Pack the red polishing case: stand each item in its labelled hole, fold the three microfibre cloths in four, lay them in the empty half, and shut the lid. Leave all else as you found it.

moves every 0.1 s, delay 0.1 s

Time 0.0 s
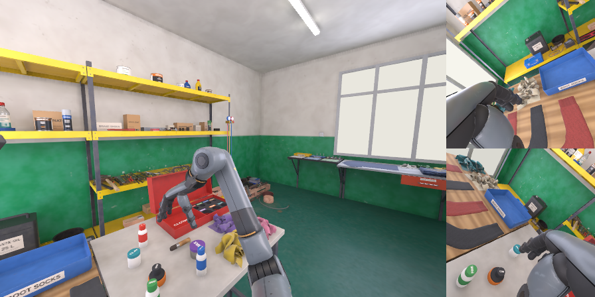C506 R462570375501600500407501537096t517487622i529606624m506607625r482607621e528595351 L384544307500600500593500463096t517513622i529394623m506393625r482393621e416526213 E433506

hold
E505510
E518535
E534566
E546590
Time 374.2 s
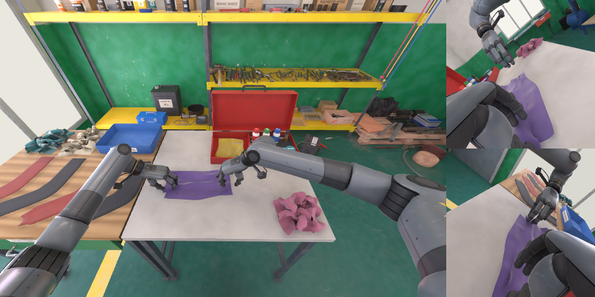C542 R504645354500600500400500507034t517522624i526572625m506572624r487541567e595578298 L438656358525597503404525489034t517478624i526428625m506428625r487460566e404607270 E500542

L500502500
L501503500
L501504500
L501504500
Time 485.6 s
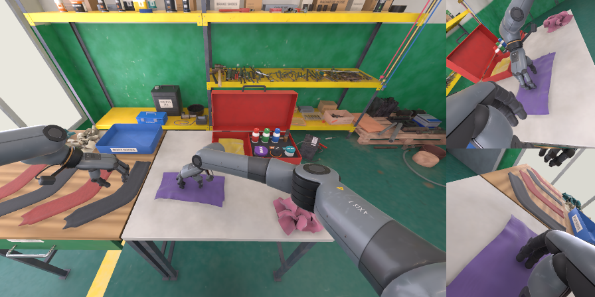C542 R461659361500600500400500504062t517507624i527586625m506586625r487541567e551582309 L402623342500600500417500445036t516479623i526427624m506427625r487460567e377535252 E500542

hold
R501503500500500500500m500501500
hold
hold
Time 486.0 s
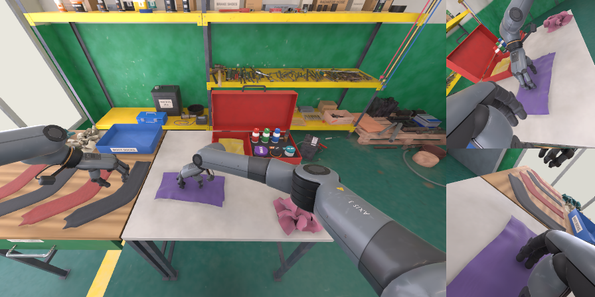C542 R462659361499600500400499504062t517507624i527586625m506586625r487541567e551583309 L402623342500600500417500445036t516479623i526427624m506427625r487460567e377535252 E500542

Rt500503500i500498500m500497500
Rt500505500i500495500m500495500
hold
Rt500505500i500495500m500495500
Rt500505500i500495500m500495500
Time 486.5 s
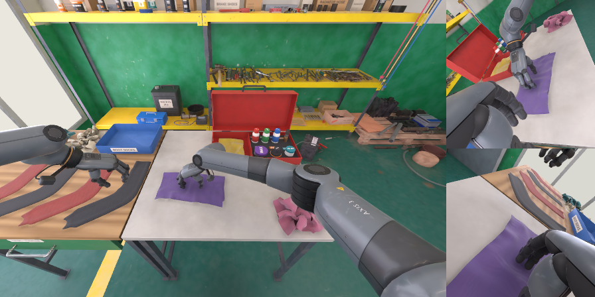C542 R462659361499600500400499504056t517509624i527581625m506582625r487541567e551583309 L402623342500600500417500445036t516479623i526427624m506427625r487460567e377535252 E500542

Rt500505500
Rt500505500
Rt500505500
Rt500506500
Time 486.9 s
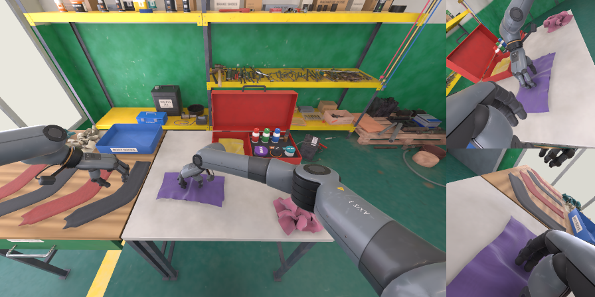C542 R462659361499600500400499504051t517511624i526578625m506579625r487541567e551583309 L402623342500600500417500445036t516479623i526427624m506427625r487460567e377535252 E500542

hold
Rt501513499i499493499m500494499r500500499
Rt502524496i499487498m500488497r500500497
Rt502527495i499486498m500486497
Rt501515497m500491498r500500497
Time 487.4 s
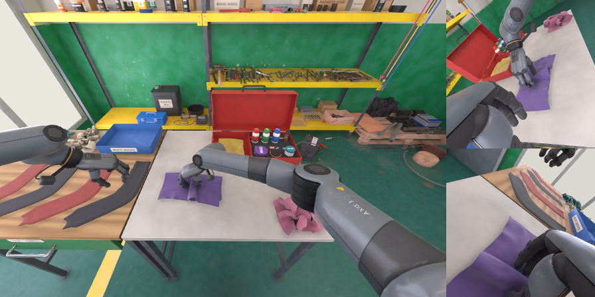C542 R462660361499600500400499504014t518535620i525566623m506566622r487541564e551583309 L402623341500600500417500445036t516479623i526427624m506427625r487460567e377535252 E500542

Rt500502500m500496500r500500497
Rt499495502i500498500m500499501r500500497
R501501500t499494503i500499501m500500502r500500497
Rt499495502i500500501r500500497
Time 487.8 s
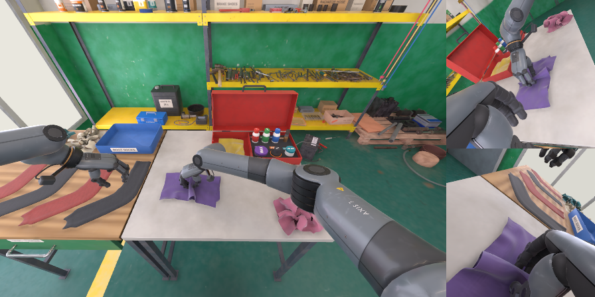C542 R462660361499600500400499504015t518532621i525564623m506564623r487541561e551583309 L402623341500600500417500445036t516479623i526427624m506427625r487460567e377535252 E500542

Ri500499501m500499501r500501498
Rr500501500
Rt500497501r500500502
Rt500500501i500498500m500498500
Rt501511497i499493498m500493498
Rt502523492i499487496m500488495
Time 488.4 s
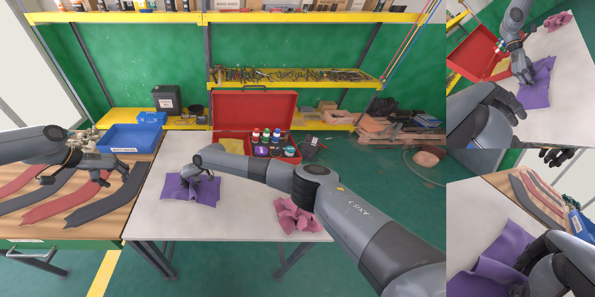C542 R462660361499600500400499504014t517531623i525562624m506562624r487541561e551583309 L402623342500600500417500445036t516479623i526427624m506427625r487460567e377535252 E500542

Rt503530487i499483494m500485493r500501498
hold
Ri499486495m500488495r500501497
Rt503523489i499485494m500487495
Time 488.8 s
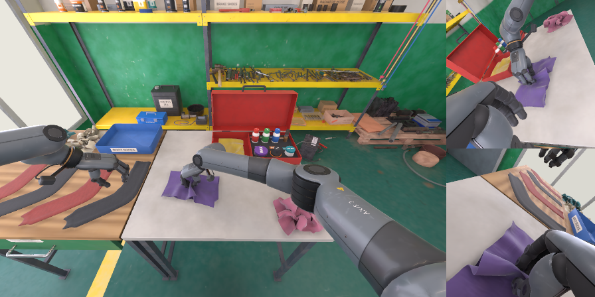C542 R462660361499600500400499504000t517540620i524557623m506556622r487542559e551583309 L402623342500600500417500445036t516479623i526427624m506427625r487460567e377535252 E500542

Rt503524488i499484494r500501498
Rt504525488i499484494m500486494
Ri499483493m500486493
Rt504526487m500485493
Rt504527487i499483493
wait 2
Ri499482492m500485492
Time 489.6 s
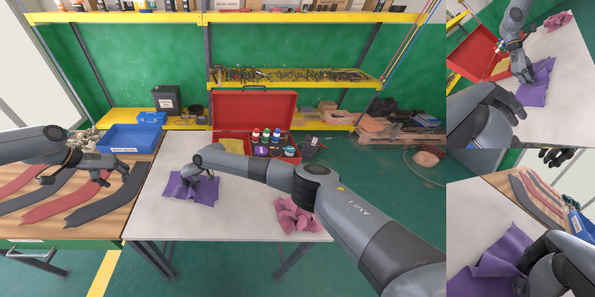C542 R461659361498600500400498504000t517539621i524556624m506555623r486543557e551583309 L402623342500600500417500445036t516479623i526427624m506427625r487460567e377535252 E500542

Rt504528486
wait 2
R501502500
R501500500
R501497500
R500492500
R500488500
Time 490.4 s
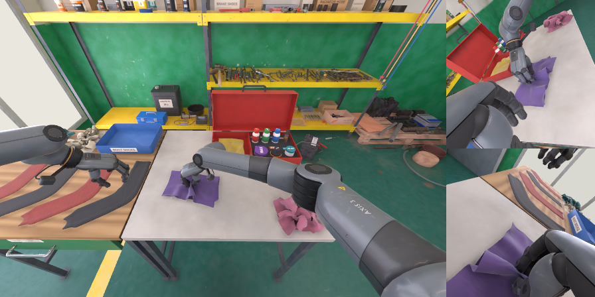C542 R462657361499600500400499504000t517540621i524555624m506555624r486543557e552582309 L402623341500600500417500445036t516479623i526427624m506427625r487460567e377535251 E500542

R500486500e505490504
R500485500500500499500
R500485499
R500486500
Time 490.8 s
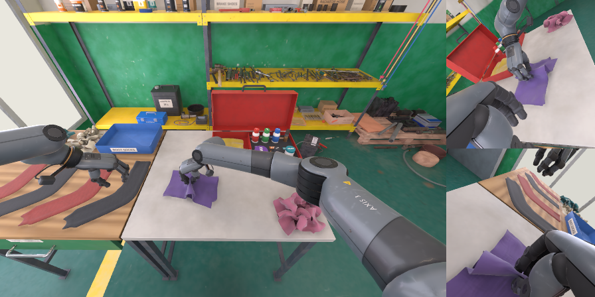C542 R462650361500600500400500504000t517540621i524555624m506555624r486543557e554578311 L402623341500600500417500445036t516479623i526427624m506427625r487460567e377535252 E500542

R500486500
R500487500
R500488500
R500492500
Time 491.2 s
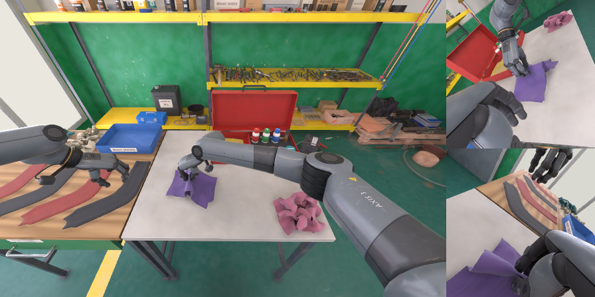C542 R462645361500600500400500504000t517540621i524555624m506555624r486543557e556575312 L402623341500600500417500445036t516479623i526427624m506427625r487460567e377535252 E500542

R500495500
hold
hold
hold
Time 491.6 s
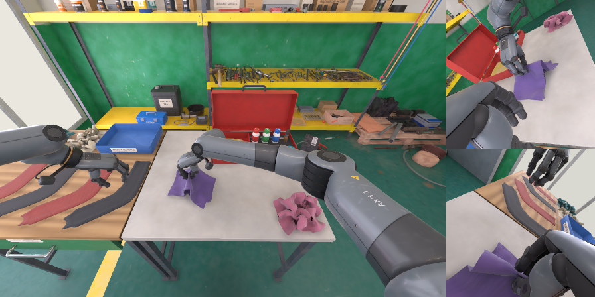C542 R462644361500600500400500504000t517540621i524555624m506555624r486543557e556575312 L402623341500600500417500445036t516479623i526427624m506427625r487460567e377535251 E500542

hold
R500500499
hold
R501500499
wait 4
R500497500
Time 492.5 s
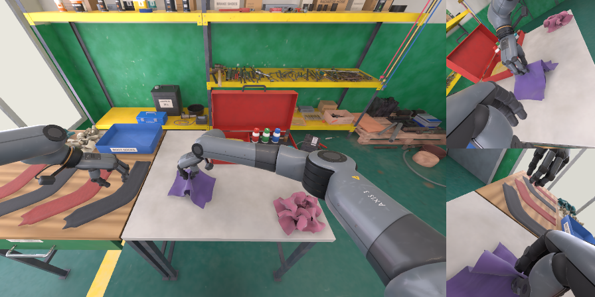C542 R462644361500600500400500504000t517540621i524555624m506555624r486543557e556575312 L402623341500600500417500445036t516479623i526427624m506427625r487460567e377535251 E500542

R501493500500501499500
R501487500500502499500
R502481500500503500500
R502475501500504500500e509485503
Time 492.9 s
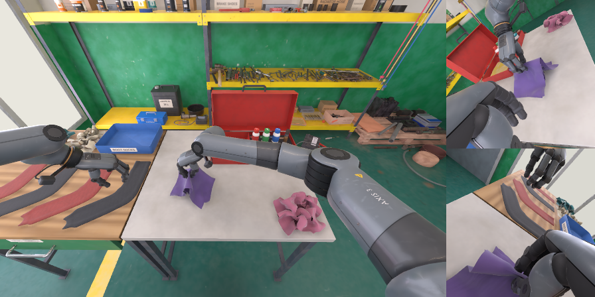C542 R462639361500600500400500507000t517540621i524555624m506555624r486543557e559572313 L402623341500600500417500445036t516479623i526427624m506427625r487460567e377535251 E500542

R502473501500505500500e509484503
R503472501500505500500e510484502
R503473501500505500500e510485501
R504474501500506500500e510484501
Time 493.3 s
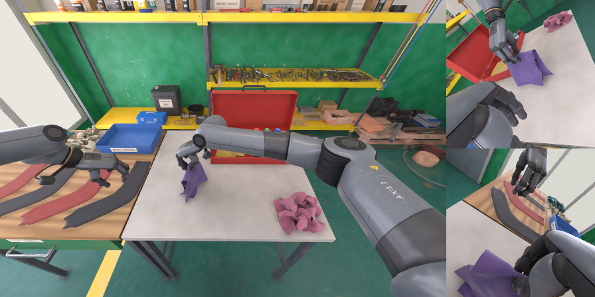C542 R464626362501600500401501516000t517540621i524555624m506555624r486543557e563565314 L402623341500600500417500445036t516479623i526427624m506427625r487460567e377535252 E500542

R506478500500507500500e512486500
R508485500500509500500
R510493500500509500500
R510497500500509500500
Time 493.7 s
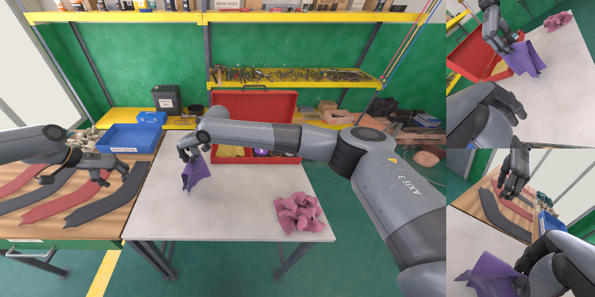C542 R468620362501600500404501529000t517540621i524555624m506555624r486543557e568560314 L402623341500600500417500445036t516479623i526427624m506427625r487460567e377535251 E500542

R510500500500510500500
R511501500500510500500
R511501500500509500500
R511501500500509500500
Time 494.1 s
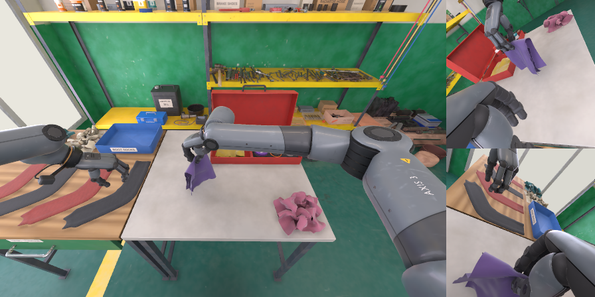C542 R472620362501600500409500542000t517540621i524555624m506555624r486543557e573559313 L402623341500600500417500445036t516479623i526427624m506427625r487460567e377535251 E500542

R510501500500509500500
R510501500500509500500
R510501500500510500500
R511500500500510500500
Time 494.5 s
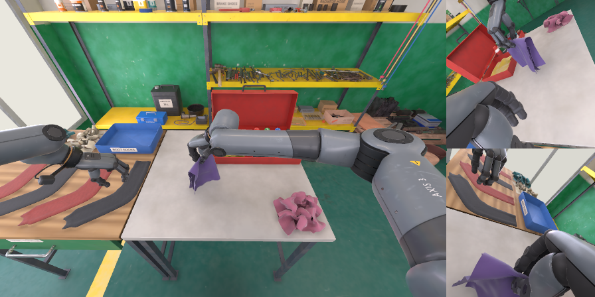C542 R477620362500600500417500556000t517540621i524555624m506555624r486543557e578560311 L402623341500600500417500445036t516479623i526427624m506427625r487460567e377535251 E500542

R511500499500509500500
R511501500500509500500
R510501500500509500500
R510501500500510500500
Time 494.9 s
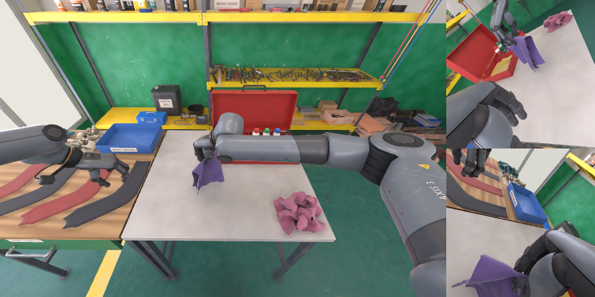C542 R481621362500600500424500565000t517540621i524555624m506555624r486543557e582561310 L402623341500600500417500445036t516479623i526427624m506427625r487460567e377535251 E500542

R510501500500510500500
R510501500500509500500
R511501499500509500500
R511500500500510500500
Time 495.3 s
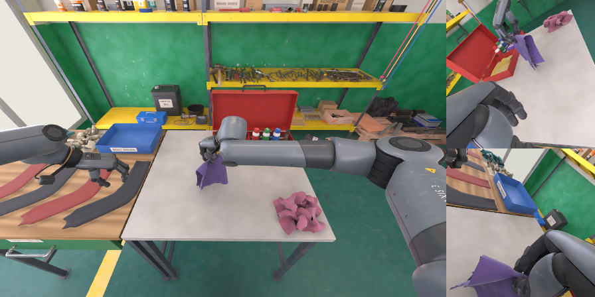C542 R486621363500600500437500577000t517540621i524555624m506555624r486543557e585562308 L402623341500600500417500445036t516479623i526427624m506427625r487460567e377535251 E500542

R510501500500510499500
R510501500500509499500e504499498
R511501500500509500500e506498497
R511500500500509500500
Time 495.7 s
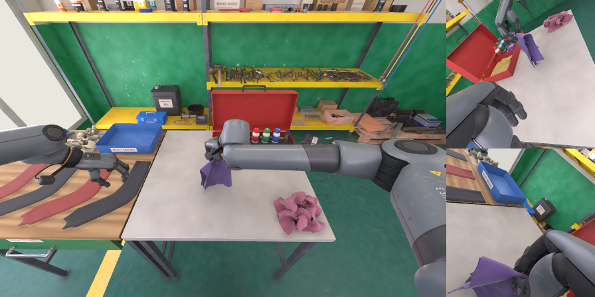C542 R490622363501600500447500585000t517540621i524555624m506555624r486543557e587563307 L402623341500600500417500445036t516479623i526427624m506427625r487460567e377535251 E500542

R510501499500509500500
R510501500500510500500
R510501500500510500500
R510501500500509500500
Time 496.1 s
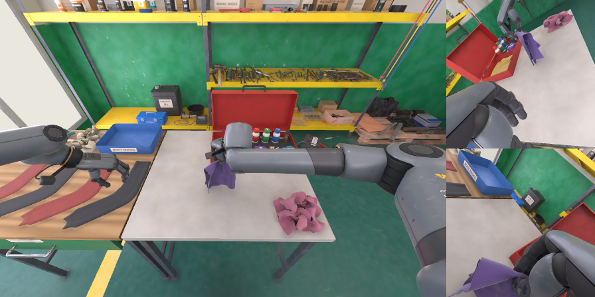C542 R495622363500600500462500592000t517540621i524555624m506555624r486543557e589564306 L402623341500600500417500445036t516479623i526427624m506427625r487460567e377535252 E500542

R511500500500509500500
R511500500500510500500
R510501499500510499500
R510502499500509499500
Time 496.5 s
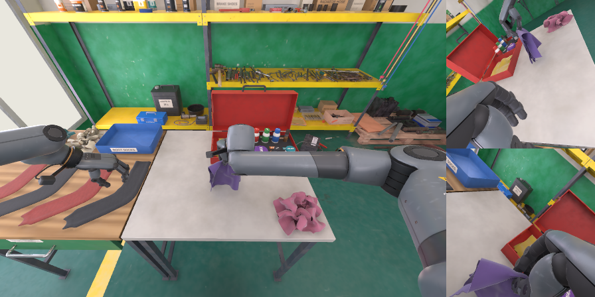C542 R499622363501600500474500597000t517540621i524555624m506555624r486543557e590565305 L402623341500600500417500445036t516479623i526427624m506427625r487460567e377535252 E500542

R510501500500509500500
R511500500500510500500
R511501500500509500500
R509501500500508500500
